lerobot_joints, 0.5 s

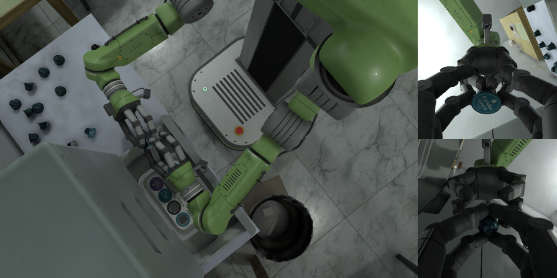R joints 6 -28 63 51 130 -111 -90, 451 13 239, 10 99 8, -53 -1 85, 0, tips 19 -5 147, 18 8 147, -18 7 147, -18 -5 147. L joints 13 -27 77 33 134 -131 -83, 437 30 231, -3 -100 -3, 54 1 -84, 28, tips 19 22 146, 18 -22 147, -18 -23 147, -18 23 146. Torso joints 715. Base. Camera 371 177 1230, -5 -6 -100, -78 63 0
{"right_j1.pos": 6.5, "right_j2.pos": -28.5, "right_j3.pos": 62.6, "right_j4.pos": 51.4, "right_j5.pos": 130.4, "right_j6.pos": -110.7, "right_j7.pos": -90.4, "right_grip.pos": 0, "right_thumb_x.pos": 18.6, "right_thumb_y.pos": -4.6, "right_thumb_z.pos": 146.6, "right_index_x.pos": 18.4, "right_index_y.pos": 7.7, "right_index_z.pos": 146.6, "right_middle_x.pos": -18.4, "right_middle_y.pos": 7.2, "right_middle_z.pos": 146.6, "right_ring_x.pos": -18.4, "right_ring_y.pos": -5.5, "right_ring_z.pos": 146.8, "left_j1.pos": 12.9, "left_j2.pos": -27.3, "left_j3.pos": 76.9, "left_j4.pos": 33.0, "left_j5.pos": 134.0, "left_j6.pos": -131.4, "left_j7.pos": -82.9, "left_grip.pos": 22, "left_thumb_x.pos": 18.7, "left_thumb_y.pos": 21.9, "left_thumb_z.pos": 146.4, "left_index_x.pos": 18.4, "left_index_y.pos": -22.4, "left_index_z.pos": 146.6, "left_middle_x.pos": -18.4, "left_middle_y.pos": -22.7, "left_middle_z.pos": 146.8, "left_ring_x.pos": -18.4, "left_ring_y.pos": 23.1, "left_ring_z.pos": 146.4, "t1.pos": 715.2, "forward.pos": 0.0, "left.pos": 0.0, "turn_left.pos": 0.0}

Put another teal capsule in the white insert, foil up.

{"right_j1.pos": 6.5, "right_j2.pos": -28.5, "right_j3.pos": 62.6, "right_j4.pos": 51.4, "right_j5.pos": 130.4, "right_j6.pos": -110.7, "right_j7.pos": -90.4, "right_grip.pos": 0, "right_thumb_x.pos": 18.0, "right_thumb_y.pos": 0.8, "right_thumb_z.pos": 144.3, "right_index_x.pos": 18.4, "right_index_y.pos": 0.5, "right_index_z.pos": 143.5, "right_middle_x.pos": -18.4, "right_middle_y.pos": 0.1, "right_middle_z.pos": 143.5, "right_ring_x.pos": -18.4, "right_ring_y.pos": 2.1, "right_ring_z.pos": 143.5, "left_j1.pos": 13.0, "left_j2.pos": -27.3, "left_j3.pos": 76.9, "left_j4.pos": 33.0, "left_j5.pos": 134.0, "left_j6.pos": -131.4, "left_j7.pos": -82.9, "left_grip.pos": 10, "left_thumb_x.pos": 18.7, "left_thumb_y.pos": 15.0, "left_thumb_z.pos": 145.0, "left_index_x.pos": 18.4, "left_index_y.pos": -13.0, "left_index_z.pos": 144.2, "left_middle_x.pos": -18.4, "left_middle_y.pos": -12.7, "left_middle_z.pos": 143.9, "left_ring_x.pos": -18.4, "left_ring_y.pos": 13.8, "left_ring_z.pos": 144.3, "t1.pos": 715.2, "forward.pos": -0.1, "left.pos": -0.1, "turn_left.pos": 0.0}
